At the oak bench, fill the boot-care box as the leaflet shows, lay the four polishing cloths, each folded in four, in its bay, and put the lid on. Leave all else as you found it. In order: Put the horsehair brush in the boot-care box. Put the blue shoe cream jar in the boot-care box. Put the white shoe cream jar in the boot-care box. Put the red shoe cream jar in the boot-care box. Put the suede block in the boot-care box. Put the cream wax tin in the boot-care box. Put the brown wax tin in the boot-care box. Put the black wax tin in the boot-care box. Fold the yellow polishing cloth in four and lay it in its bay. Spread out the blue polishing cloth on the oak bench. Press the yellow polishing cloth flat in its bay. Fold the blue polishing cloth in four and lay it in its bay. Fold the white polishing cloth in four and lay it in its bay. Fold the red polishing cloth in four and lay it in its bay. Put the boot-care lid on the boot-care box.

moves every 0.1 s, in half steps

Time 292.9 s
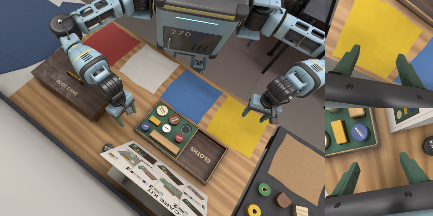C565 R474712330523595480437499422073e415657403 L610700329497600491406500534067e678647374

R433510464491530490500
R439518445490526489500
R443526431490524489500
R448532425487524490500
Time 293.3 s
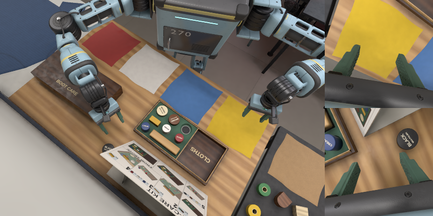C565 R459716319526591468422500437073e413660407 L610701329497600491406500534067e678647374

R454536425486524492500
R462540431488522493500
R479542454493512495500
R496540474496504498500
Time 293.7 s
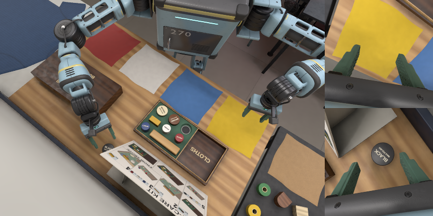C565 R451724305526587457414501449073e417666403 L610701329497600491406500534067e678647374

R503524488
hold
hold
hold
